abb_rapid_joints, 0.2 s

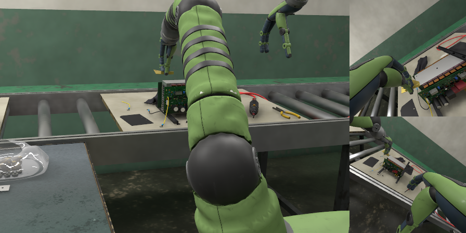R joints -72 10 -54 102 -29 45 30, 578 -151 1042, 0 0 -100, 100 0 0, 118, tips 15 -28 141, 23 110 144, 6 110 144. L joints -26 55 -26 51 -14 30 18, 908 91 935, 26 0 -97, -97 2 -26, 0, tips 15 -37 146, 23 -49 143, 5 -51 144. Torso joints 280. Camera -541 516 1184, 92 -29 -27, -30 -95 3
T_ROB_R: MoveAbsJ [-72.3,10.3,-53.8,101.7,-28.8,45.1,30.0], vmax, fine, tool0;
T_ROB_R: g_MoveTo 118.1;
T_ROB_R: Set_thumb [15.1,-27.7,140.8];
T_ROB_R: Set_index [23.1,110.2,143.8];
T_ROB_R: Set_middle [6.2,110.4,143.8];
T_ROB_L: MoveAbsJ [-26.4,54.8,-25.6,51.1,-14.0,29.8,18.4], vmax, fine, tool0;
T_ROB_L: g_MoveTo 0.0;
T_ROB_L: Set_thumb [14.7,-36.9,145.8];
T_ROB_L: Set_index [23.0,-49.1,143.1];
T_ROB_L: Set_middle [5.5,-51.2,143.8];
Set_torso [280.0];

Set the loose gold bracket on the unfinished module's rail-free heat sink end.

T_ROB_R: MoveAbsJ [-72.3,10.3,-53.8,101.7,-28.8,45.2,30.0], vmax, fine, tool0;
T_ROB_L: MoveAbsJ [-24.8,63.3,-25.6,38.0,-13.3,33.9,20.2], vmax, fine, tool0;
T_ROB_L: Set_thumb [16.0,-47.9,144.8];
T_ROB_L: Set_index [21.8,-43.5,140.7];
T_ROB_L: Set_middle [6.1,-47.7,142.3];
